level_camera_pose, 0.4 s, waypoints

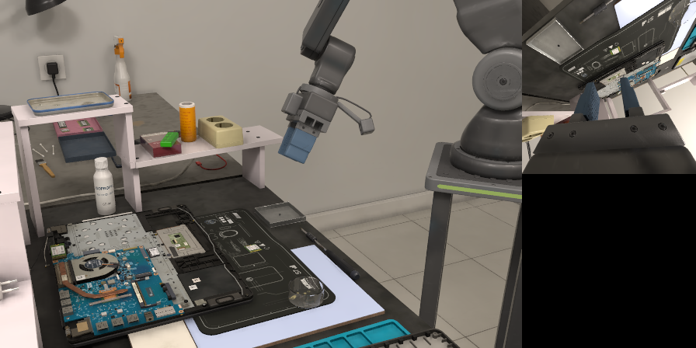R 56 322 927, -41 86 -31, 19 -25 -95, 36. Camera 477, 0 36 93, 100 0 0
R514580482459586469519475405036

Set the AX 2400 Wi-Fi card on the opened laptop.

R510586479474593473559493420036
